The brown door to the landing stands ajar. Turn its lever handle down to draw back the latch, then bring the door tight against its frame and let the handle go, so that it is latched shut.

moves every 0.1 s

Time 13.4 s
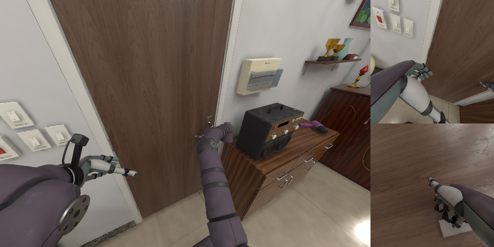C532 R540664463488571570414458528000t567611588i522545566m505538554r488536548l472539556e524599352 L448586317555567549579477444114t515524637i521391641m504391641r487390636l472389618e444548181

R489489491490499517500r500502498
R487486490488499521500t496501499r500502498
R486483489487499523500i500501497r500502498
R487481490487498524500
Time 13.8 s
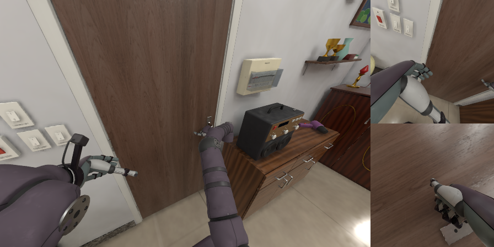C532 R535661460472574561424444534000t562613587i523544565m505538554r488535546l472539556e527597352 L448586317555567549579477444114t515524637i521391641m504391641r487390636l472389618e444548181

R488480490487498524500t498501500e513498500
R490480492488498522500i500501497
R493480493489498520500
R495482494491498517500t499501500
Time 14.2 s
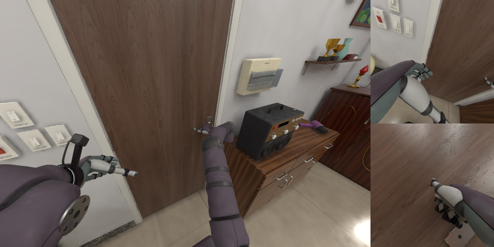C532 R530656457455573552439432541000t561614587i522544565m505538554r488535546l472539556e530596352 L448586317555567549579477444114t515524637i521391641m504391641r487390636l472389618e444548181

R498485495492498514500i500501497
R500488496494498510500
R502490496496498507500
R503492495497499505500
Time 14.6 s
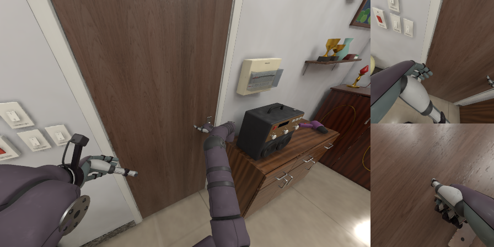C532 R528653456447570548446429545000t560614587i522544564m505538554r488535546l472539556e532595352 L448586317555567549579477444114t515524637i521391641m504391641r487390636l472389618e444548181

R504493495
R505494495
Ri500501497
hold
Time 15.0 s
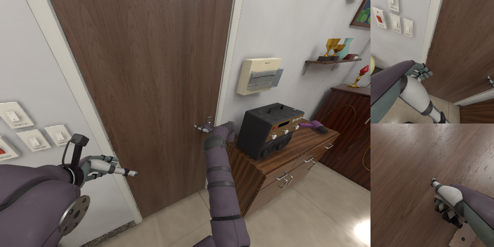C532 R528653455446570546448429547000t560614587i522544564m505538554r488535546l472539557e532594351 L448586317555567549579477444114t515524637i521391641m504391641r487390636l472389618e444548181

R505495496
hold
Ri500501497
R506494495i500500498m500501498r500501499l500500499
R509493492503499501500t503498500i499498513m500496516r501495516l500499510
R513492487504499502500t508496501i499513541m500508548r501503546l499511535
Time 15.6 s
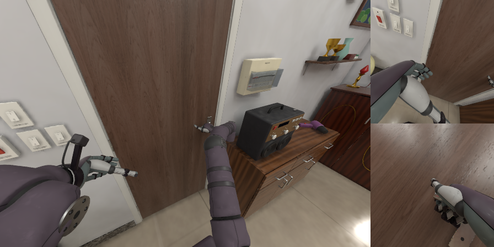C532 R529652455445570546448428546000t562613587i522541572m505533563r489531556l472537564e532594351 L448586317555567549579477444114t515524637i521391641m504391641r487390636l472389618e444548181

R516493484t511495502i500534551m500545569r499534568l497528543
R513494485i501534535m499548551r498547554
R510493487
R508490489501500500500i501509503m500512504l499507502e499493497 L499499499
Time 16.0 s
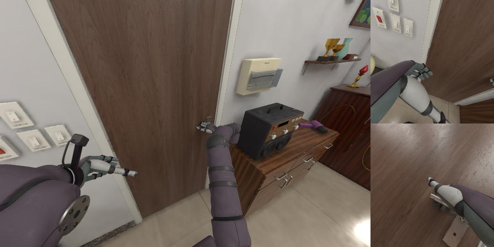C532 R533650451444568548449426544000t571609589i522575617m505580626r488575620l469565602e534592350 L448586317555567549579477444114t515524637i521391641m504391641r487390636l472389618e444548181

R505486492i500505502r500505501
R503480495
R502472496m500501500
R503465493
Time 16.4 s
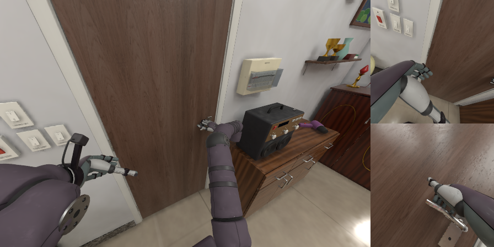C532 R535643449444567549449426544000t571609589i522580619m505583627r488578621l469568603e533588349 L448586317555567549579477444114t515524637i521391641m504391641r487390636l472389618e444548181

R507460487
R511458479e499471485
R516460468e499467481
R520465459e500466479
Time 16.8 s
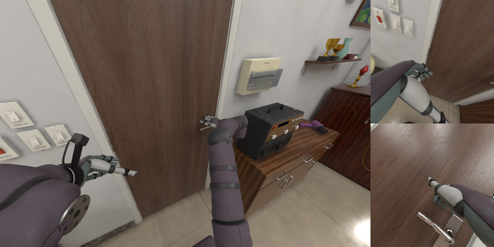C532 R538631443445567549449426544000t571609589i522580619m505584627r488578621l469568603e533579344 L448586317555567549579477444114t515524637i521391641m504391641r487390636l472389618e444548181

R521473455e502469479
R520481458
R515488465 L499500499
R511493474
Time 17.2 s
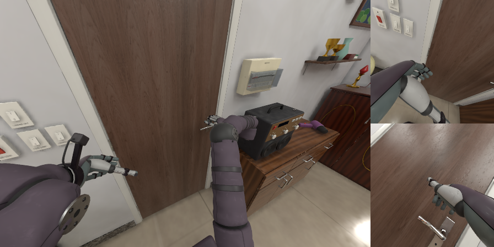C532 R544625430445567549449426544000t571609589i522580619m505584627r488578621l469568603e534570338 L448586317555567549579477444114t515524637i521391641m504391641r487390636l472389618e444548181

hold
R503498492
hold
hold
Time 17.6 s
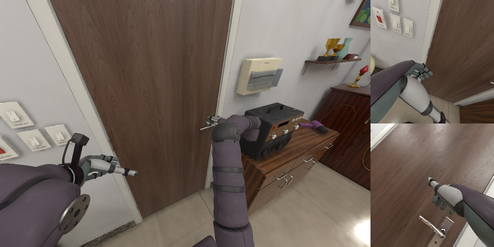C532 R546625428444567549449426544000t571609589i522580619m505584627r488578621l469568603e535568336 L448586317555567549579477444114t515524637i521391641m504391641r487390636l472389618e444548181

hold
hold
hold
hold
